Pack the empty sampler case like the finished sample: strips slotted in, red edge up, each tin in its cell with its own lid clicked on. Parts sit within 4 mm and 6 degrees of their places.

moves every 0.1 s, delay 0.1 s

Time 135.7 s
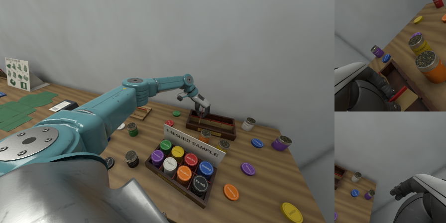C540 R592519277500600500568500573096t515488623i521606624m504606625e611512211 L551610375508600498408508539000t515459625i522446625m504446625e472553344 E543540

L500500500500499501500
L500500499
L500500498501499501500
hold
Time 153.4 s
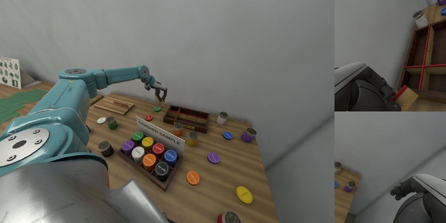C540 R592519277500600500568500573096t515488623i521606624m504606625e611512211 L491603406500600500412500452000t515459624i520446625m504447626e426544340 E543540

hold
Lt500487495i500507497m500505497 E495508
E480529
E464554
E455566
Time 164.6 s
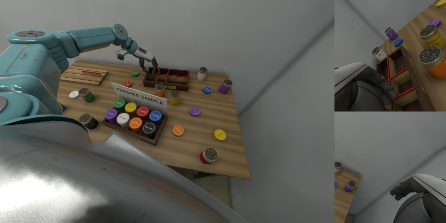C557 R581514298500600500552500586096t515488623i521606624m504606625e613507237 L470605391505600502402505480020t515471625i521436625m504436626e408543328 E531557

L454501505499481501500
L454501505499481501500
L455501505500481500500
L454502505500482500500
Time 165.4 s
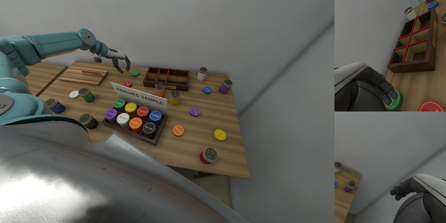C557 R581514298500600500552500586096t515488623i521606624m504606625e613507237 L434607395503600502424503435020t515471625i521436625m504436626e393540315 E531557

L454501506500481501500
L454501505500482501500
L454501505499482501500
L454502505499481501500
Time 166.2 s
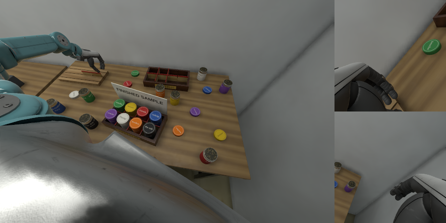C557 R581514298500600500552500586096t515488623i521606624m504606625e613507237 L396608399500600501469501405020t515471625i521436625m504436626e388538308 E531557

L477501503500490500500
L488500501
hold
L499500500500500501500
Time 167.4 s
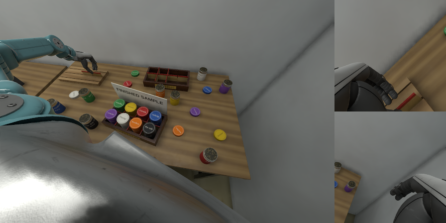C556 R581514298500600500552500586096t515488623i521606624m504606625e613507237 L385612400500600500483500401020t515471625i521436625m504436626e389540310 E531557

L500509500
L500509500t500496500i500503500m500503500
L500508500t500494500i500505500m500505500
L500508500i500506500m500505500
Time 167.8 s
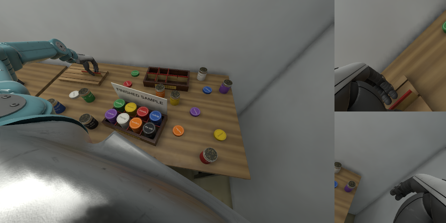C557 R581514298500600500552500586096t515488623i521606624m504606625e613507237 L385615400500600500483500401019t515470625i521436626m504436626e390541311 E531557

Lt500495500i500506500m500506500
Lt500495500i500506500m500506500
Lt500495500i500506500m500506500
Lt500495500i500506500m500506500
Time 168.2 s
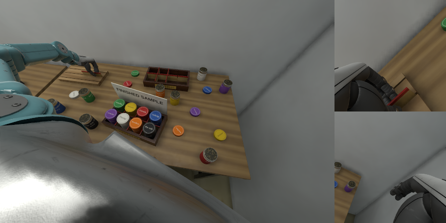C557 R581514298500600500552500586096t515488623i521606624m504606625e613507237 L385617400500600500483500401005t515463625i521443626m504443626e391542312 E531557

Lt500497500m500502500
Lt501494498i500504498m500502499
Lt501489495i499506496m500503497
Lt502485494i499508496m500504497
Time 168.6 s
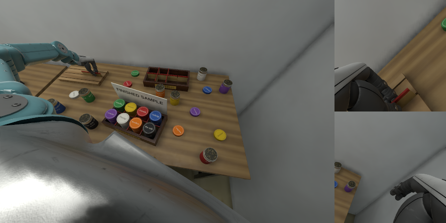C556 R581514298500600500552500586096t515488623i521606624m504606625e613507237 L385617400500600500483500401000t515462625i521447626m504447626e390542312 E531557

L500495500t502487495
L500490500i499509497m500505498
L500487500
L500487500
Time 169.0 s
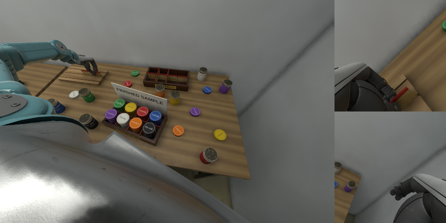C557 R581514298500600500552500585096t515488623i521606624m504606625e613507237 L385615400500600500483500401000t515460624i521447625m504446625e390541311 E531557

L500487500
L500488500
L500492500
L500497500
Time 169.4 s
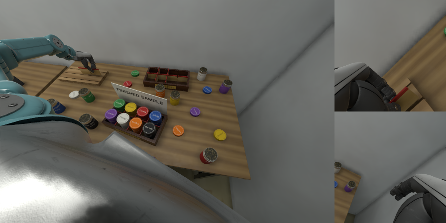C557 R581514298500600500552500585096t515488623i521606624m504606625e613507237 L385610400500600500483500401000t515460624i521447626m504447625e389539310 E531557

hold
hold
L512499499500504500500
L525498497500508499500
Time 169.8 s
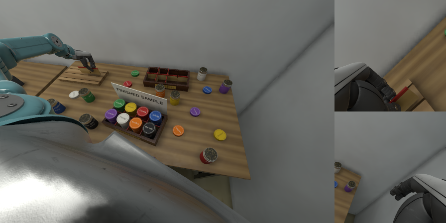C557 R581514298500600500552500586096t515488623i521606624m504606625e613507237 L386609400500600500483500402000t515460624i521447626m504447625e388539309 E531557

L538497496501513499500
L547496495501516500500t501487496
L552495494500519500500
L554495493500519499500
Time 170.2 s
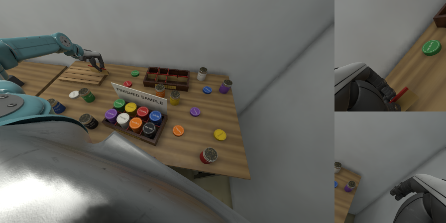C556 R581514298500600500552500585096t515488623i521606624m504606625e613507237 L403608399500600501464501407000t515460624i521447626m504447625e388538308 E531557

L555495493500519499500
L555496493500519499500
L555496494501519499500
L554496494501519499500
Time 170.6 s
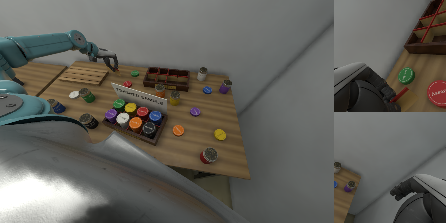C557 R581514298500600500552500585096t515488623i521606624m504606625e613507237 L428606396501600502437502422000t515460624i521447626m504447625e390539312 E531557

L554495493500519499500
L554495493500519499500
L555495494500519499500e518503518
L555495494501519499500
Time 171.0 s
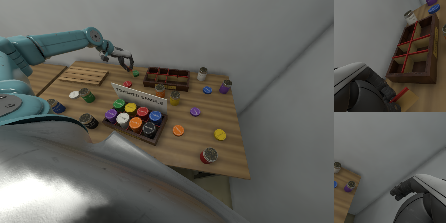C557 R581514298500600500552500585096t515488623i521606624m504606625e613507237 L448604393502600501420503440000t515460624i521447626m504447625e394541316 E531557

L555495494501519499500
L554497493500519499500
L554496494500519499500
L554495494500519499500
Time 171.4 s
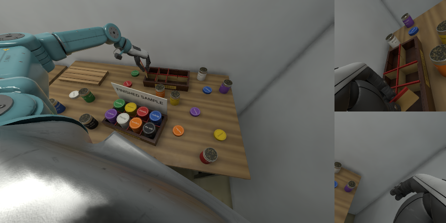C557 R581514298500600500552500585096t515488623i521606624m504606625e613507237 L471602391504600501407504464000t515460624i521447626m504447625e404543325 E531557

L554495494501519499500
L554495494501519499500
L554496493501518499500e544503519
L554496494501518499500e547501516
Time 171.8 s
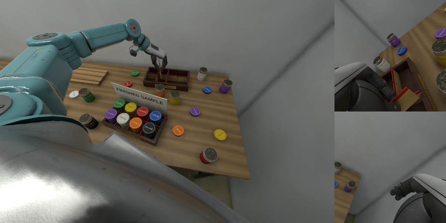C557 R581514298500600500552500585096t515488623i521606624m504606625e613507237 L494600388505600501401505491000t515460624i521447626m504447625e419546333 E531557

L550499494501518499500e550502514
L544503495500517499500
L529511497500510500500
L514517498
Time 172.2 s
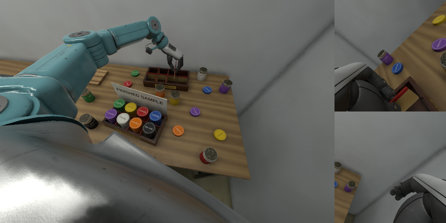C557 R581514298500600500552500585096t515488623i521606624m504606625e613507237 L514601386506600500402506517000t515460624i521447626m504447625e443548339 E531557

L504513499501500500500
hold
hold
L500500500500500500500
Lt500488495
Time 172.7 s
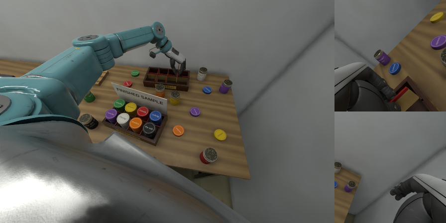C556 R581514298500600500552500586096t515488623i521606624m504606625e613507237 L516604386506600500402506517000t515460624i521447626m504447625e444550339 E531557

hold
L500501500
L500503500
L500505500499500500500
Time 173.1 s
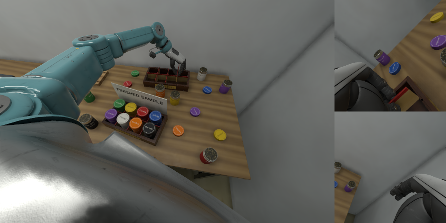C557 R581514298500600500552500586096t515488623i521606624m504606625e613507237 L516605386506600500402506517000t514460624i521447626m504447625e444550339 E531557

L500505500
L501505499
L501504499
L500503500
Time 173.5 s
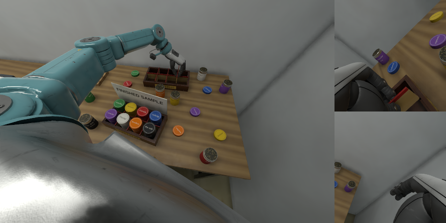C557 R581514298500600500552500585096t515488623i521606624m504606625e613507237 L516607385506600499402506517000t514460624i521447626m504447625e445551339 E531557

hold
hold
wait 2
L500500500500499499500
hold
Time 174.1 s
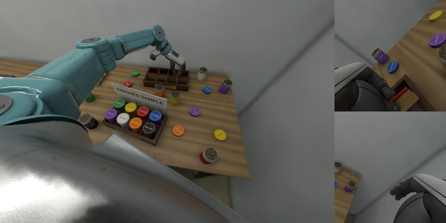C557 R581514298500600500552500585096t515488623i521606624m504606625e613507237 L516607385507600499402507517000t514460624i521447626m504447625e445552339 E531557

hold
L500500500500499500500
hold
hold
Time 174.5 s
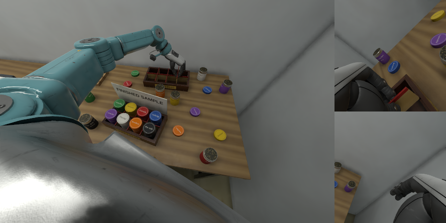C557 R581514298500600500552500586096t515488623i521606624m504606625e613507237 L516607385507600500401507515000t514460624i521447626m504447625e444552339 E531557

L500500499
L500500499501500500500
L500501500
L499502500
L500503500
